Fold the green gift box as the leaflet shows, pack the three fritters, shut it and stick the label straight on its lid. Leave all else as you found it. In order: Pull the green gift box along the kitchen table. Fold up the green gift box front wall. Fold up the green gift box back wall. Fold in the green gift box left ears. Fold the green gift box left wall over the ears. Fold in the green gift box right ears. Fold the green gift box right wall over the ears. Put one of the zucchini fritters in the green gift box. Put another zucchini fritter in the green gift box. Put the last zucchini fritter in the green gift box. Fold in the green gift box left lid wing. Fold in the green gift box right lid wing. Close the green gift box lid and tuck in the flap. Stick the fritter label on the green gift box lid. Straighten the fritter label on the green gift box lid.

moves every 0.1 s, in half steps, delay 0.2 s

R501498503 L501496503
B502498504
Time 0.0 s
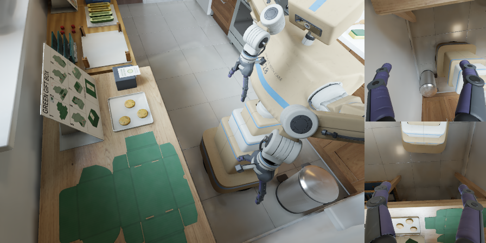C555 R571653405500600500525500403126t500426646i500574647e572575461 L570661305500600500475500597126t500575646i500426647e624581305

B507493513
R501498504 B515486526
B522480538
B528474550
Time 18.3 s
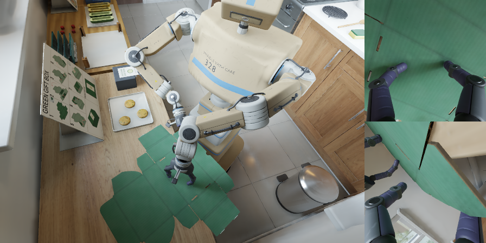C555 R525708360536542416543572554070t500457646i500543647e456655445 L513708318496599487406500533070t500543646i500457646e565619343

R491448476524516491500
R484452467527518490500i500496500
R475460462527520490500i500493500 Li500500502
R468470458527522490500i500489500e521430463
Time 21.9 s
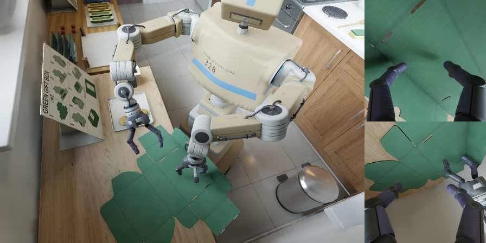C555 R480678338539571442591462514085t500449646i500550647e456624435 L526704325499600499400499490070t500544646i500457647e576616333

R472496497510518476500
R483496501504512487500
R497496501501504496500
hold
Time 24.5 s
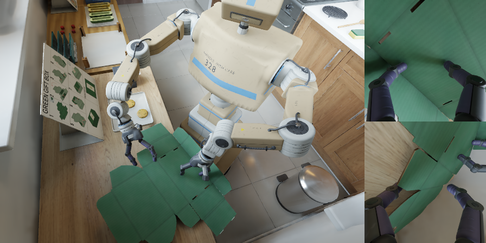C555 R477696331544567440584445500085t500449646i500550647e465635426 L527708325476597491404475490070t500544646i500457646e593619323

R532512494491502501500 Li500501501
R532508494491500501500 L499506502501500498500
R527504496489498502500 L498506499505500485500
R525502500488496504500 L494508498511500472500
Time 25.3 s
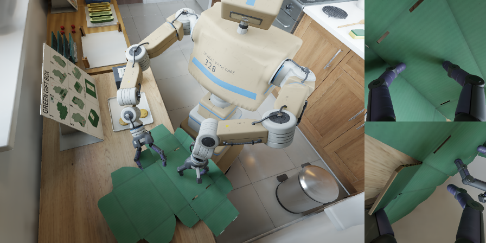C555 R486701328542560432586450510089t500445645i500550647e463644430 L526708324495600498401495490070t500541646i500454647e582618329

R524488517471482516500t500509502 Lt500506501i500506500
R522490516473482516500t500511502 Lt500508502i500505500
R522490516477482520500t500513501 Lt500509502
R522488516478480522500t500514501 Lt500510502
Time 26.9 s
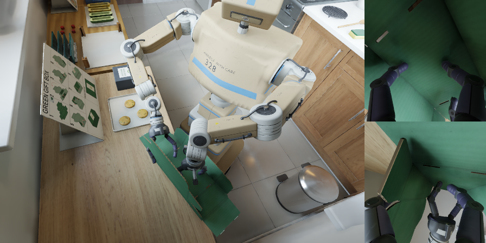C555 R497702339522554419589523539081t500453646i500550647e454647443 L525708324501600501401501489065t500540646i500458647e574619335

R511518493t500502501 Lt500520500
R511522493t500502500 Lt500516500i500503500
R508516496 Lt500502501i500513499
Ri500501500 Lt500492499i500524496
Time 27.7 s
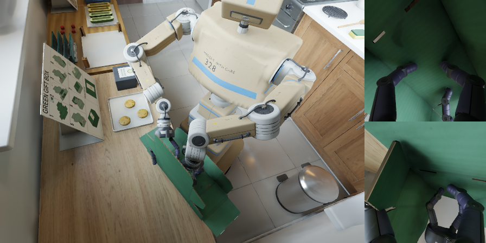C555 R498705337510556418591528530084t500449646i500550646e458648438 L524708324501600501401501489039t500536644i500480643e573619335

Lt500511502i500482502
Lt500505502i500493501
Ri500503501 L510494501504498495500t500514501i500487500
Ri500504501 L513462498504494499500t500516501i500486500
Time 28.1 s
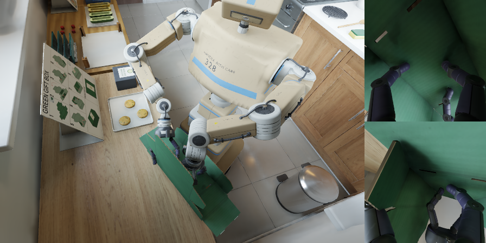C555 R498705337509556418591528530084t500449646i500549646e458648438 L525708324501600501401501488062t500540645i500461646e573619335

L513440494505488504500t500509500i500493500e522458491
L515438492505484504500t500498500i500500501e523450493
Ri500504501 L516448489505478504500t500494500i500503500e523462493
L518462485506472502500
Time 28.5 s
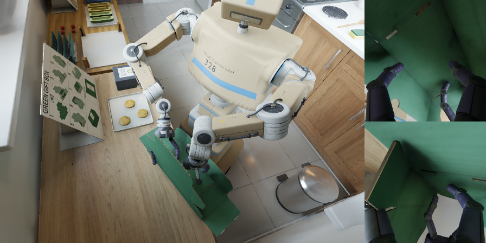C555 R498705337510557418591528530084t500449646i500549647e458648438 L527700323499600504402500482087t500553646i500450647e577614333

L516470482508470503500
Ri500505500 L519472481508470503500e522484491
Rt500503501 L519472481505470504500e522482492
L519474481506470502500
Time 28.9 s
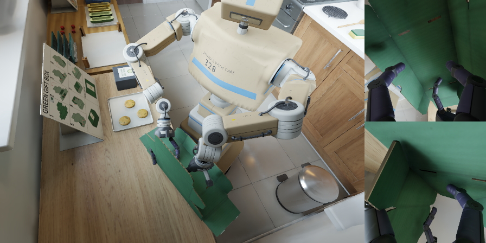C555 R498705337510557418591528530084t500449646i500549647e457648438 L530692320496600508408499462078t500548646i500453647e583608331

Ri500506500 L517474480506470502500
L516474482506468502500
L527482471507466504500e532492487
L539496454506466506500e545502479
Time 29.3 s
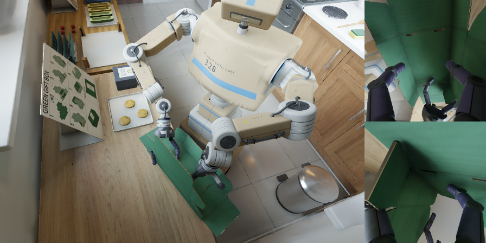C555 R498705337509556418591528530085t500449646i500550646e457648438 L533686315492599510419499441078t500548646i500453647e588605328

L546504446506466508500e548514476
L546508444506466506500e545516479
L542508444506466506500
Ri500506500 L533508446504470506500
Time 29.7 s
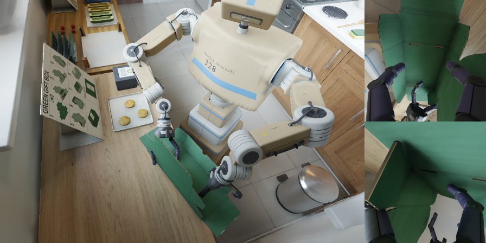C555 R498705337509556418591528530085t500449646i500550646e457648438 L541685305484598512437499422078t500548646i500453647e598605324

Rt500504500 L510514446503476505500
Ri500507500 L480520447501486503500
L460530457500494500500
Ri500507501 L453536470
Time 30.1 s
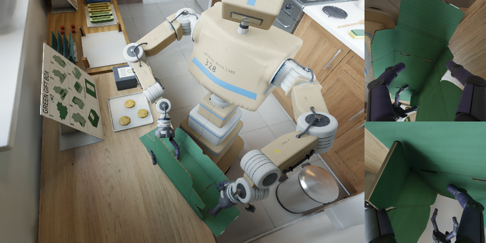C555 R498705337509557418591528530084t500449646i500550646e457648438 L545689293478597512455501411078t500548646i500453647e602609322

L465536499497500501500
L483538530
Ri500507500 L509530549505496510500
Rt500502501 L526510555511492518500
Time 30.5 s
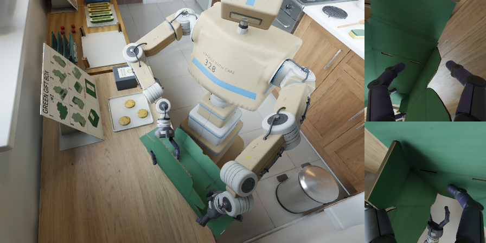C555 R498705337510556418591528530084t500450646i500550647e457648438 L536697289478597512456501410078t500548646i500453647e584618327

L527494558512488527500
Ri500508500 L519492563513486532500
L503492566511486531500
L488494566509490528500t500497499
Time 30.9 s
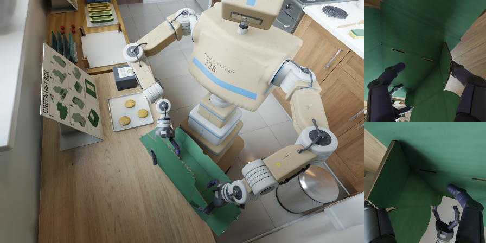C555 R498705337510557418591528530084t500449646i500550647e457648438 L540699300463591516463501407080t500550646i500453647e608622318

Ri500508500 L475494557503498522500
Rt500502500 L466498545493508515500t500496499
L464502532486518510500t500497500
L466504518482526509500e472498497
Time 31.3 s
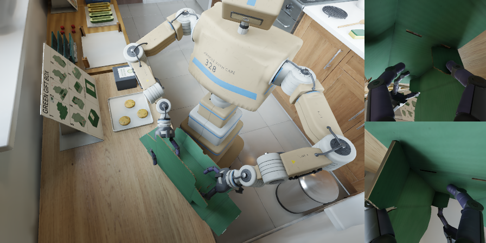C555 R498705337510557418591528530084t500449646i500550647e457648438 L536698313446583516468497405078t500548645i500453647e626629317

Ri500509500 L469504504481530506500
Rt500502500 L474502495479530506500
L494478500484522503500t500501501
L521442511t500502501
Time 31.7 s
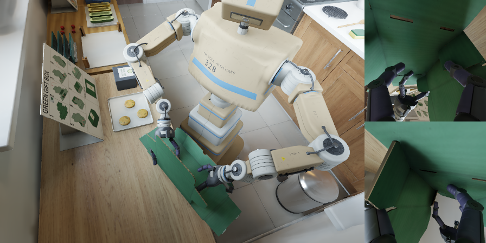C555 R498705337510557418591528530084t500449646i500550647e457648438 L529699316445582515450482415075t500545646i500453647e621630317

L539434511497504495500
Ri500509499 L546450503498508487500
L547470493499512478500t500501500
Rt500501500 L547484484496514473500
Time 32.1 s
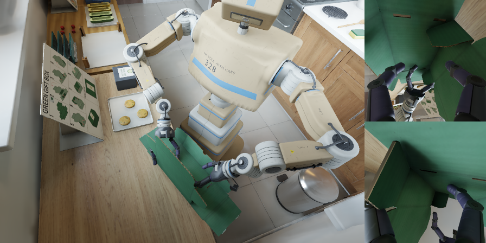C555 R498705337510557418591528530084t500449646i500550647e457648438 L534689317447584515443478421077t500547646i500453647e624624317

L549490481497516472500
L551492479498518470500e455454508
Ri500509500 L551492479496518469500e452448511
L549492481494516468500e449450514
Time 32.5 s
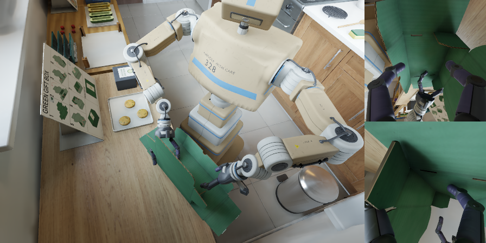C555 R498705337510557418591528530085t500449646i500550646e458648438 L545686313465592518431488428078t500548646i500453647e621617318

L536492487495512477500
Rt500502501 L516494495
hold
hold
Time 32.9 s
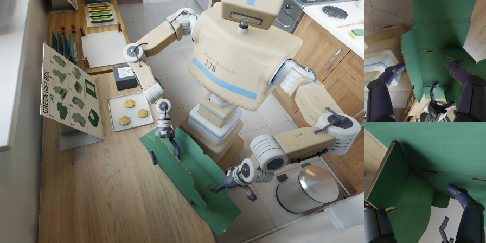C555 R498705337510557418591528530085t500449646i500551646e458648438 L553685309484597518423499436078t500548646i500453647e613607320

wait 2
L499498502
Rt500502500
hold
Ri500509501
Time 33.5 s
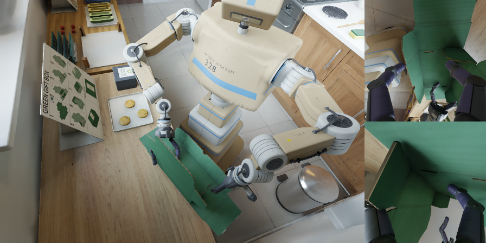C555 R498705337510557418591528530086t500449646i500551646e458648438 L554685309485597517423499436078t500548646i500453647e613607320

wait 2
L537504502500498500500i500501500e530494499
L569514502500496500500t500493500i500511500e562498498
L554536501t500496500i500504500
Ri500510499 L519558500t500492499i500512499
